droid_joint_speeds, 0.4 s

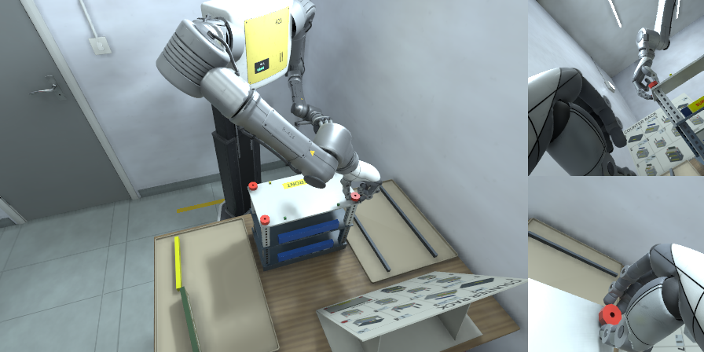R joints 97 62 -125 94 -42 14 143, 646 -194 276, -1 -1 -100, 67 74 -1, 21, tips 15 31 134, 26 69 136, 7 67 136, -11 47 60. L joints -26 30 -44 123 28 21 -25, 369 82 163, 74 -52 -42, -34 24 -91, 19, tips 12 -8 134, 22 -42 120, 5 -43 116, -11 -41 115. Torso joints 931. Base. Camera 825 -733 871, -50 50 -71, 72 70 -2

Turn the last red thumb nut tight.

[-0.57, -0.17, 0.85, -0.70, 0.35, 1.47, -1.92, 0.67, -0.004, -0.018, -0.001, 0.001, 0.017, -0.002, 0.000, 0.024, -0.002, 0.000, -0.004, 0.010, 0.00, 0.01, 0.00, -0.01, 0.00, 0.01, 0.01, 0.82, 0.000, 0.000, 0.000, 0.000, 0.000, 0.000, 0.000, 0.000, 0.000, 0.000, 0.000, 0.000, 0.001, 0.000, 0.000, 0.000]
